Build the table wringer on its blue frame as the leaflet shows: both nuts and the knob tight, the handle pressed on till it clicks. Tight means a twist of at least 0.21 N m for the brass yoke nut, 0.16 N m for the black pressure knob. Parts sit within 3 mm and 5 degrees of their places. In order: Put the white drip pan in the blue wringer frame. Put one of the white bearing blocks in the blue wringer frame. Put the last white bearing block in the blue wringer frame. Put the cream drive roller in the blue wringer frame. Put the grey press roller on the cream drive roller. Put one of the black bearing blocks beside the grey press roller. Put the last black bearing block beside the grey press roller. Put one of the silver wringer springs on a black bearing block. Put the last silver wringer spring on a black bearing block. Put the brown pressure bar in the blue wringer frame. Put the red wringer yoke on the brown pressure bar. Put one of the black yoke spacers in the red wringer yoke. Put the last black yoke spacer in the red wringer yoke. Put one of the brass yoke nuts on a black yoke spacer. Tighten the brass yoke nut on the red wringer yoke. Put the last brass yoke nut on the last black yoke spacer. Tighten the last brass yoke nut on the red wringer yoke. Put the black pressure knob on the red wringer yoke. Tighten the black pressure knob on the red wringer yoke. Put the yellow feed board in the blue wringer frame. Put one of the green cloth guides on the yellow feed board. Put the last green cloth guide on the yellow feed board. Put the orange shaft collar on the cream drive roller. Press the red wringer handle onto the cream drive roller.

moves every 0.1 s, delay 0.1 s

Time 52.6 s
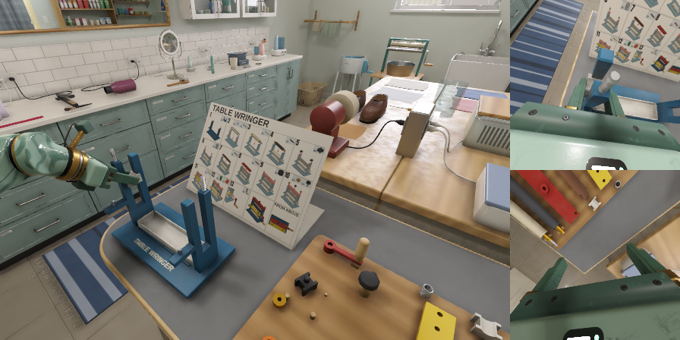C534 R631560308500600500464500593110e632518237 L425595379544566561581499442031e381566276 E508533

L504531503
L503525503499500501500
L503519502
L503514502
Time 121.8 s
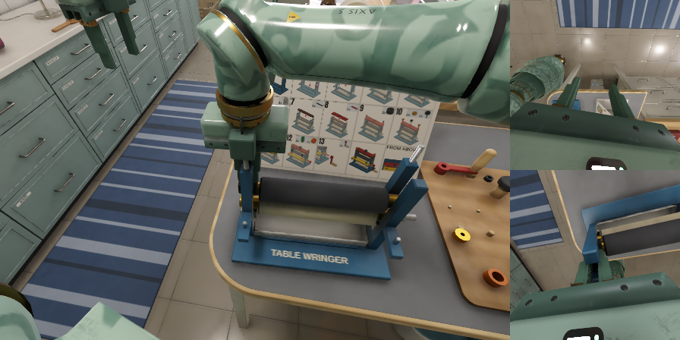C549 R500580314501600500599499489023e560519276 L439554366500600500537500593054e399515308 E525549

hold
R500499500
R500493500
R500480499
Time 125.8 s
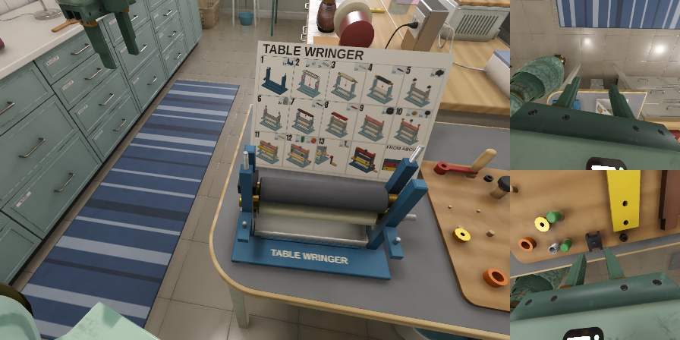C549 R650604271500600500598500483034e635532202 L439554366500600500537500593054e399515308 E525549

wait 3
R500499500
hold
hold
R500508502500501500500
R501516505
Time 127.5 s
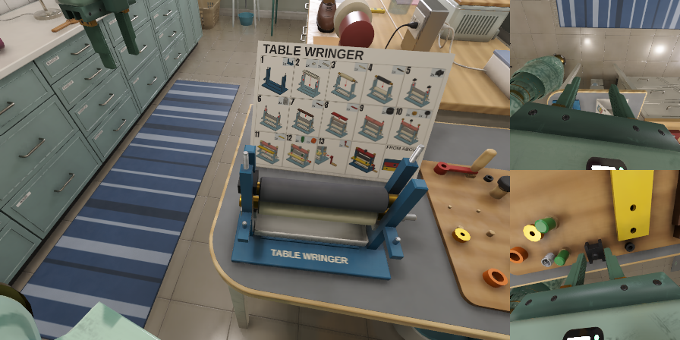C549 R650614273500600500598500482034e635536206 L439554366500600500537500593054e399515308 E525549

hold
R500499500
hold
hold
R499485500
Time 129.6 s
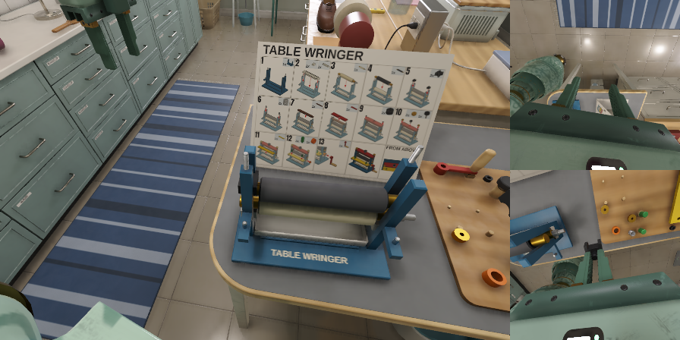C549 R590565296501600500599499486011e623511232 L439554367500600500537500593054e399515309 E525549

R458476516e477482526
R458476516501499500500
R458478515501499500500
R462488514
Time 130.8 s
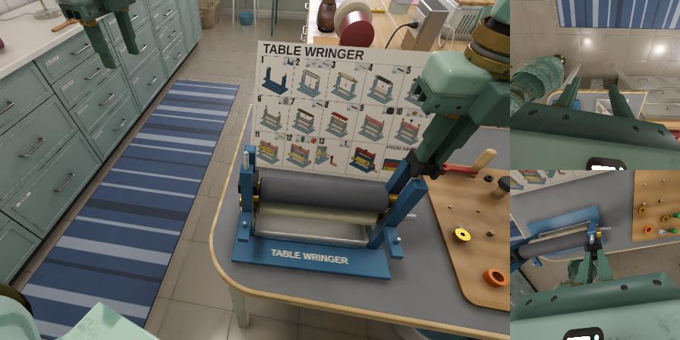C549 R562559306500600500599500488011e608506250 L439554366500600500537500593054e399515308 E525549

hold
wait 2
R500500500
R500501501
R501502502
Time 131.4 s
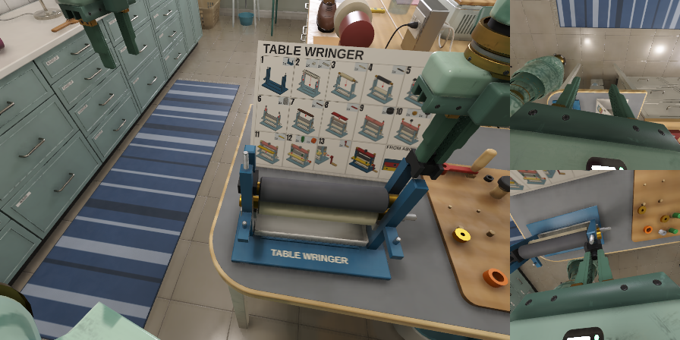C549 R562560307500600500599500488011e607506251 L439554366500600500537500593054e399515308 E525549

R501502501500500499500
R500503500
R499503500
R500504499
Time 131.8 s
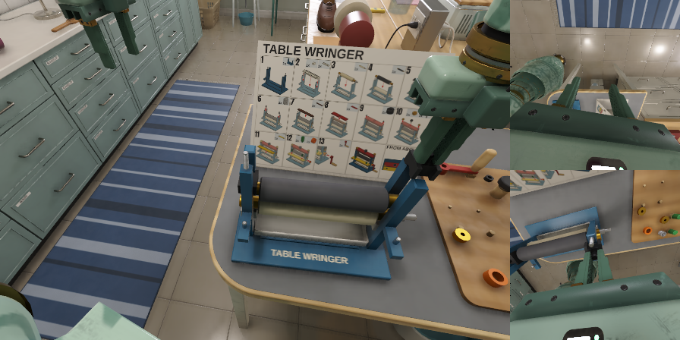C549 R562561307501600500599499488011e607507251 L439554366500600500537500593054e399515308 E525549

R500504499
R500504499
R500504499
R500503500
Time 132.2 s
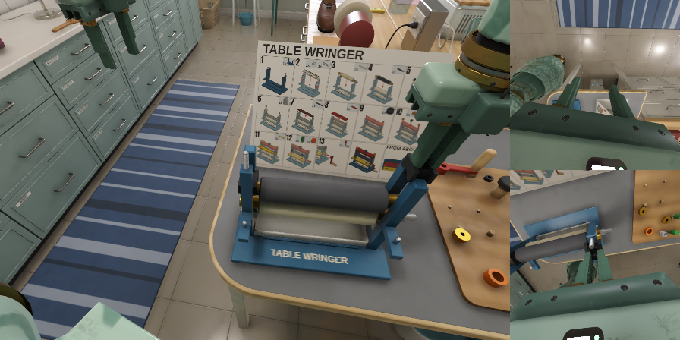C549 R562563307501600500599499488011e608508251 L439554366500600500537500593054e399515308 E525549

hold
hold
R500499500500500500500
R500501500
R500504500
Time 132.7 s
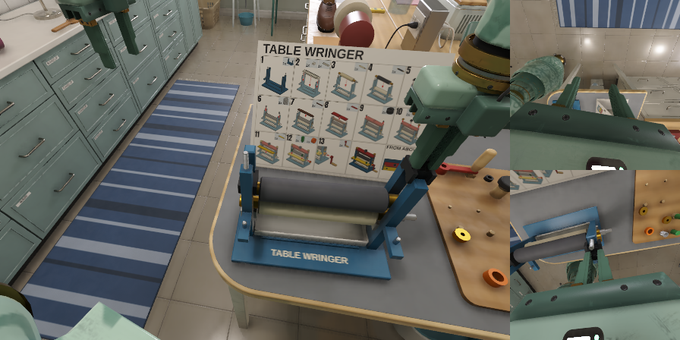C549 R562564307501600499599499488011e608508252 L439554366500600500537500593054e399515308 E525549

R500511500
R500517499
R500520499
R500521499
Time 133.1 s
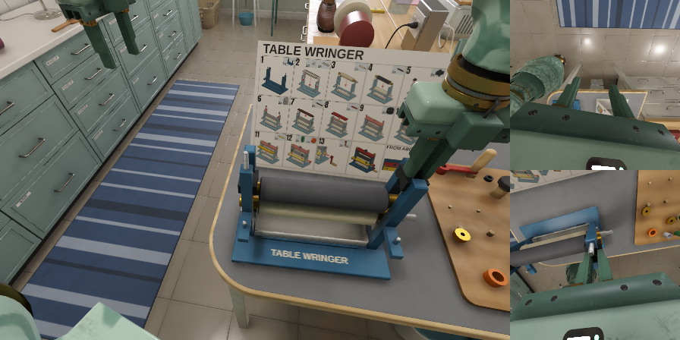C549 R562571307501600500599499488011e609512253 L439554366500600500537500593054e399515308 E525549

R500518499
R500513500
R500510499
R500508499
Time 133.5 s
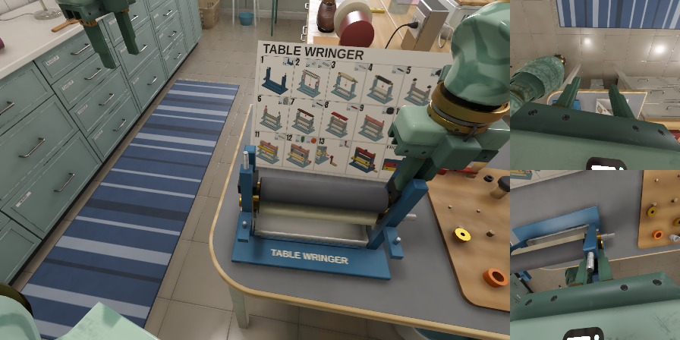C549 R562577307501600500599499488011e609516254 L439554366500600500537500593054e399515308 E525549

R500505500
R500503500
R500502499
hold
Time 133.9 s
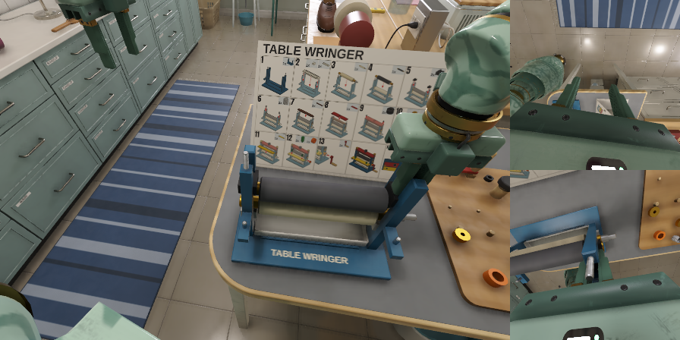C549 R562579307501600500599499488011e610517254 L439554366500600500537500593054e399515308 E525549

hold
R500500500500500499531
hold
hold
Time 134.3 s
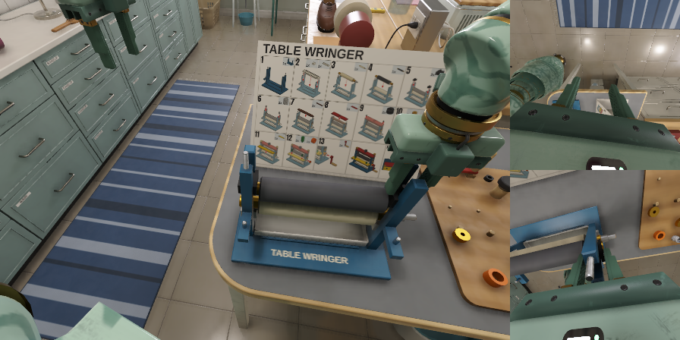C549 R562579307501600500599499488042e609517254 L439554366500600500537500593054e399515308 E525549

hold
R500497499
R500485499
R500471499500499500500
R503459498500496500500
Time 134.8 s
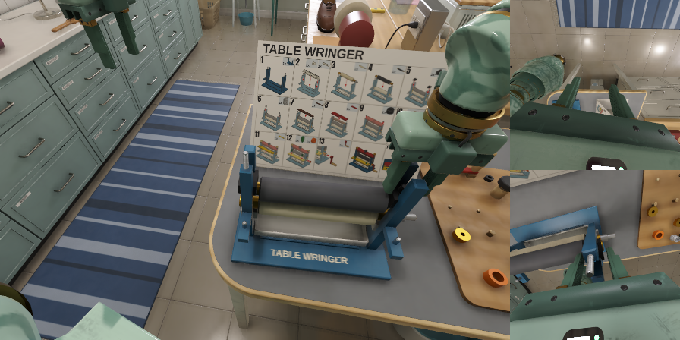C549 R562575307501600500599499488042e609513253 L439554366500600500537500593054e399515308 E525549

R508458496500491500500
R522479490500487500500
R536504483500485500500
R542520480500484500500
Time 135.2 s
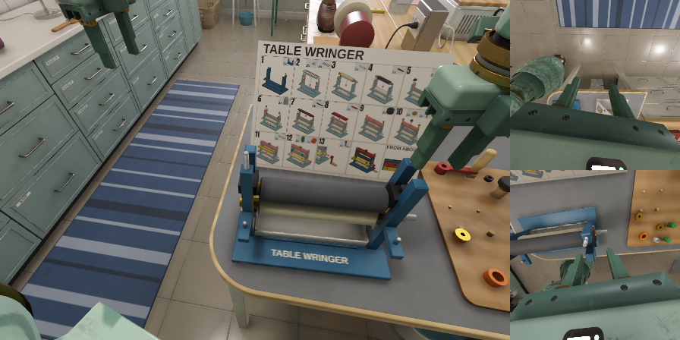C549 R569563304501600500600499504042e614508244 L439554366500600500537500593054e399515308 E525549

R541527481499484500500
R539530482499484500500
R538530482500484500500
R538529481500484500500
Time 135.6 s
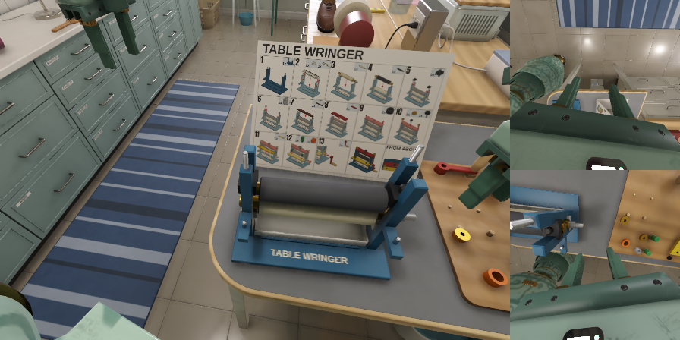C549 R587575296501600500596499528042e625515232 L439554366500600500537500593054e399515308 E525549

R539529481500484500500
R539529482499484500500
R539529482499484500500
R538529481500484500500
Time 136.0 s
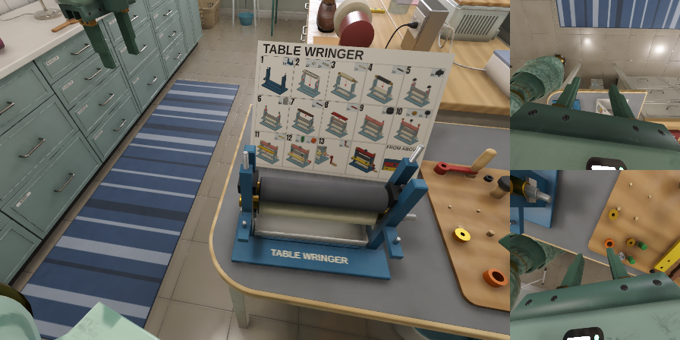C549 R605588288500600500586500552042e631523220 L439554366500600500537500593054e399515308 E525549

R538529481500484499500
R537528483500485499500
R534525485500486500500
R527520487500489500500
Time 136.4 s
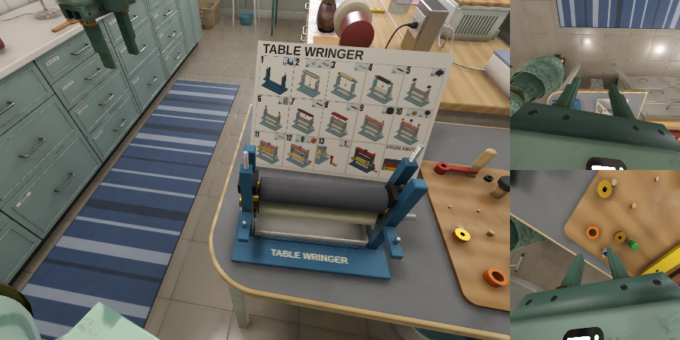C549 R622601281501600500571500571042e634529211 L439554366500600500537500593054e399515308 E525549

R519514490500492500500
R510507495
R503502498500499499500
hold
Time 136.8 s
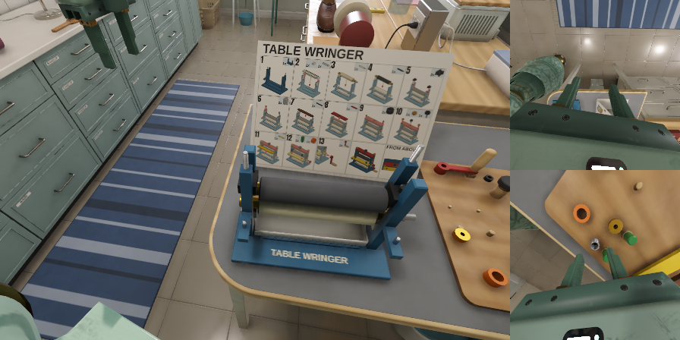C549 R629607277500600500563500577042e634531208 L439554366500600500537500593054e399515308 E525549

hold
hold
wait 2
R498509502500500501500
R496519503e499503510
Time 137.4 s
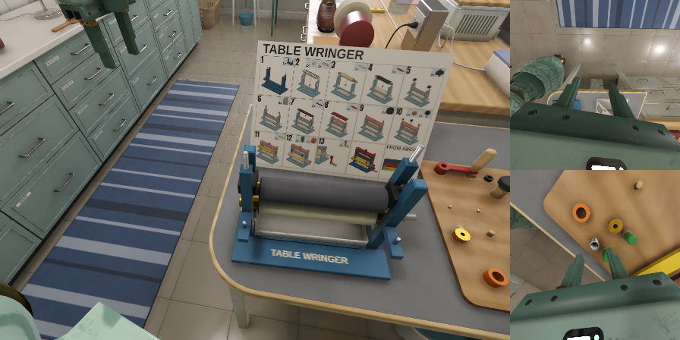C549 R629607277501600500563499577042e634531209 L439554366500600500537500593054e399515308 E525549

R497520502e499503509
R499517501e500508504
R500514500e500507503
R500510500
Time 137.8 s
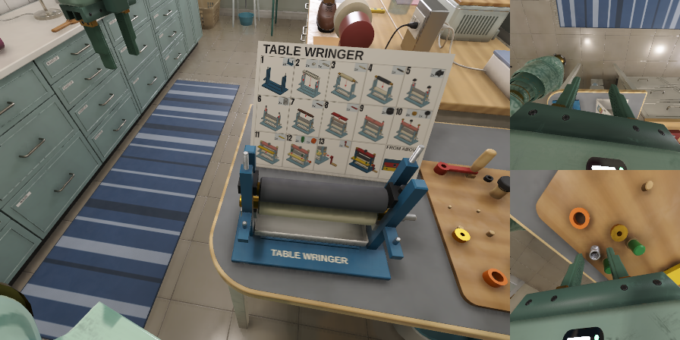C549 R628616278500600500563500577042e634534212 L439554366500600500537500593054e399515308 E525549

R499505499
hold
hold
R500499500
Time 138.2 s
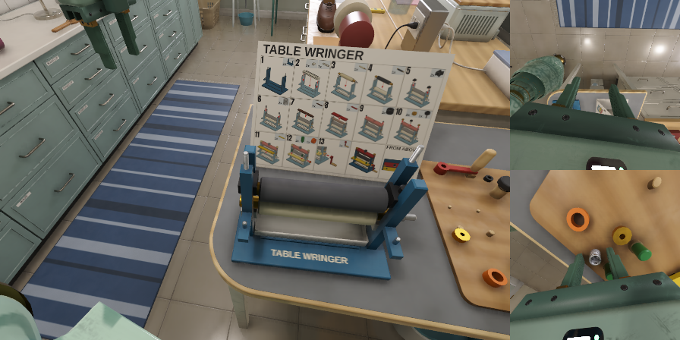C549 R628618278500600500563500577042e634534212 L439554367500600500537500593054e399515308 E525549

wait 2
R500499500500500500460
R500499500500500500460
R500500499500500500473
hold
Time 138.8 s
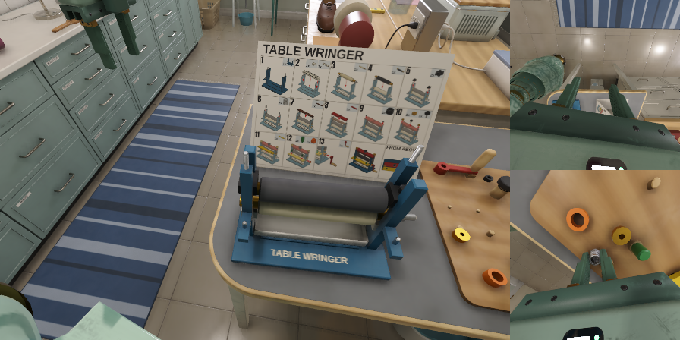C549 R628618278500600500563500577019e634534212 L439554367500600500537500593054e399515308 E525549

hold
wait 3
R497485500500501500500
R491471501500503500500
R476468502500506500500
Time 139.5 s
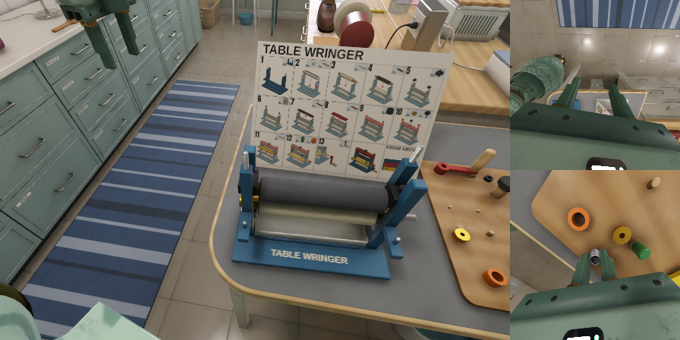C549 R627614279500600500564500577019e634532211 L439554366500600500537500593054e399515308 E525549

R462471503500508501500
R455474503500509501500
R452477503500509500500
R450479503500509500500
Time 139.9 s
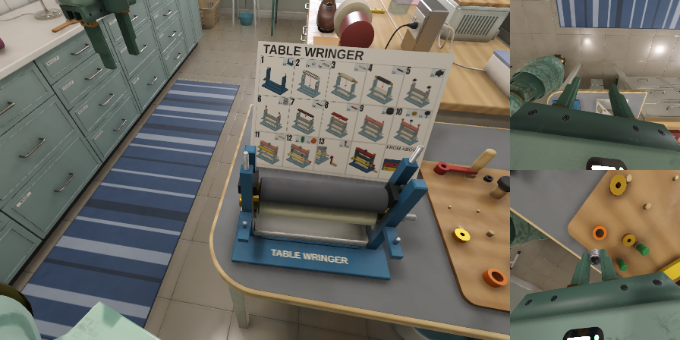C549 R610601280500600501573500568019e633528214 L439554367500600500537500593054e399515308 E525549

R450479504500509501500e493488523
R451479504499509501500e491486526
R451479503499509501500
R450479503500509501500
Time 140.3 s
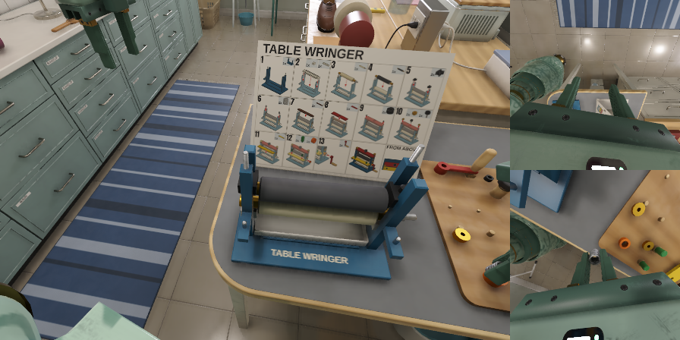C549 R588592281500600500582500557019e629522225 L439554366500600500537500593054e399515308 E525549

R450479503500509500500
R450479503500509501500
R451479504500509501500
R451479503500509501500
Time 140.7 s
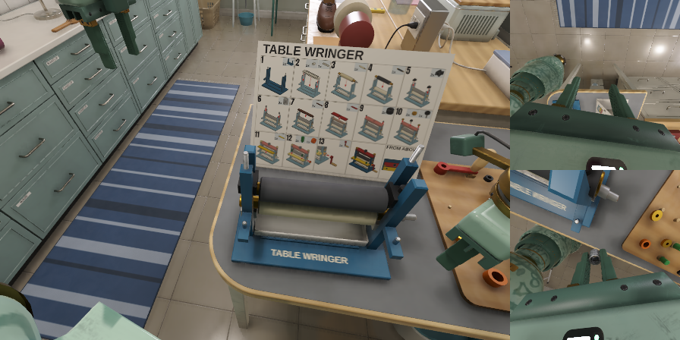C549 R566583283500600500589500545019e621517240 L439554366500600500537500593054e399515308 E525549

R450479503500509501500
R450479504500509501500
R451479504500509501500
R451479504500509500500
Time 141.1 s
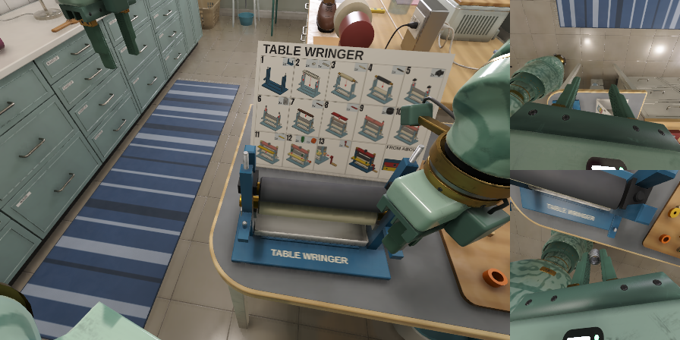C549 R544574284500600500595500532019e607512254 L439554366500600500537500593054e399515308 E525549

R451479503500509500500e462485524
R451479503500509501500
R451479503501508501500
R451479504501508501500
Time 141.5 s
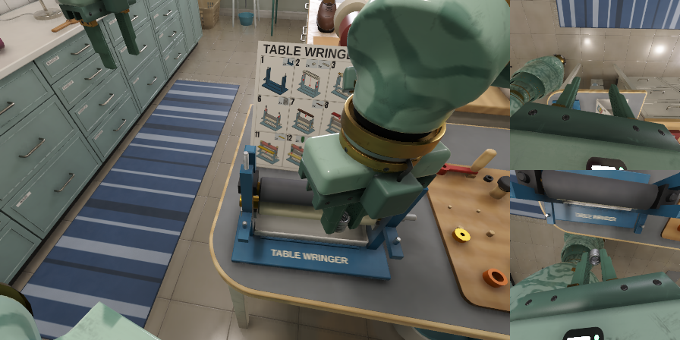C549 R523564286500600500598500519019e589506264 L439554366500600500537500593054e399515308 E525549

R452479507500509501500
R456481516500509501500
R463483527501509500500
R479489540501509500500
